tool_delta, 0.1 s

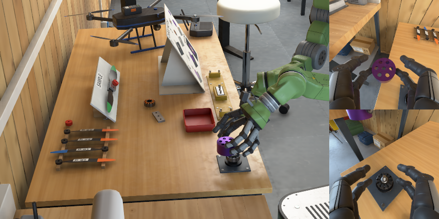R 183 926 1441, -51 58 -64, -78 0 62, 60, tips 18 -38 147, 18 38 147, -18 38 147, -18 -38 147. L 143 814 1304, -77 59 -24, -30 0 95, 71, tips 19 44 147, 18 -44 147, -18 -34 150, -18 34 149. Base. Camera 994, -2 48 88, 100 4 0

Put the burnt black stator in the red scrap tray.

R494500509501501500499t500500500i500500500m500500500r500500500 L500500500500500500501t500500500i500499500m500512498r500488498 B500500500
